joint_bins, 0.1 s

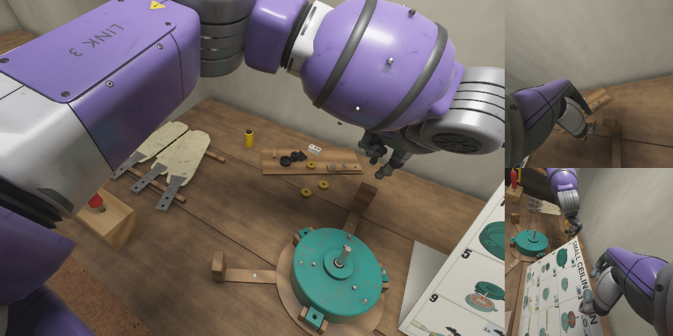R joints 101 75 -43 99 108 -88 -26, 463 -332 321, 0 0 -100, 61 79 0, 16, tips 17 25 106, 17 69 108, 6 43 74, -10 40 66. L joints 127 13 -107 94 63 -90 115, 561 12 154, 2 1 -100, -85 -52 -2, 10, tips 15 -29 124, 15 -64 125, 6 -44 75, -10 -40 66. Torso joints 411. Base. Head 32 47. Camera 161 43 491, 58 36 -73, 53 -85 0

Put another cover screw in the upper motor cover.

128 128 128 128 128 128 128 43 128 128 128 128 128 128 128 128 128 128 128 128 129 130 127 114 129 136 114 27 128 128 128 128 128 128 128 128 128 128 128 128 128 128 128 128 128 128
